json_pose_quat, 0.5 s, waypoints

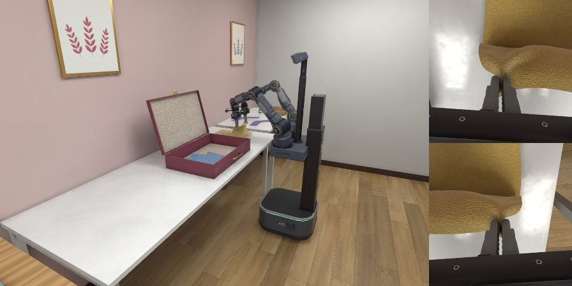R 515 -182 915, -14 0 -99, -1 -100 0, 4. L 516 24 916, -13 0 -99, -1 -100 0, 4. Base. Camera -423 2139 1501, 46 -83 -31, -88 -48 -2
{"right": {"position": [0.515, -0.182, 0.915], "rotation": [0.000, 0.998, -0.004, -0.068], "gripper": 0.004}, "left": {"position": [0.516, 0.024, 0.916], "rotation": [0.002, -0.998, 0.003, 0.067], "gripper": 0.004}, "base": [0.000, 0.000, 0.000]}

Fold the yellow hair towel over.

{"right": {"position": [0.448, -0.180, 0.937], "rotation": [0.003, 0.999, -0.003, -0.047], "gripper": 0.000}, "left": {"position": [0.450, 0.026, 0.937], "rotation": [0.002, -0.999, 0.003, 0.043], "gripper": 0.000}}
